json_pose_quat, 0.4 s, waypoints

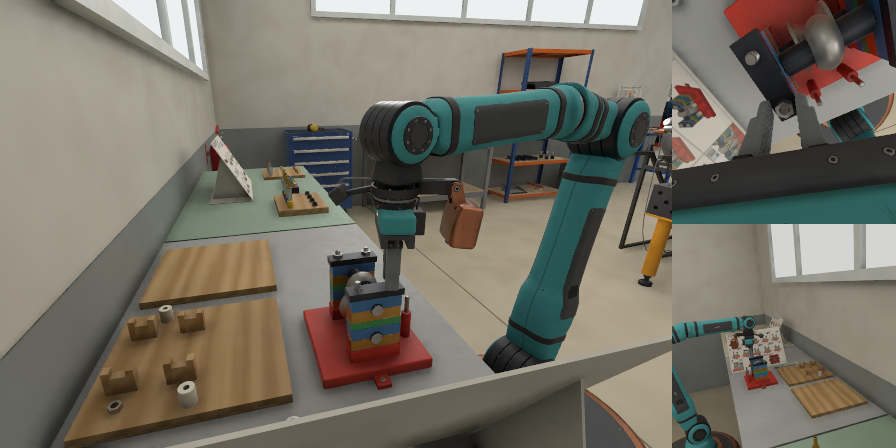R 462 98 1014, 0 0 -100, -28 -96 0, 25. Base. Camera 667 551 1282, -23 -91 -34, -97 25 -1
{"arm": {"position": [0.462, 0.098, 1.014], "rotation": [0.000, -0.990, 0.143, 0.000], "gripper": 0.025}, "base": [0.000, 0.000, 0.000]}

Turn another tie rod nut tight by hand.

{"arm": {"rotation": [0.000, -0.990, 0.144, 0.000], "gripper": 0.000}}
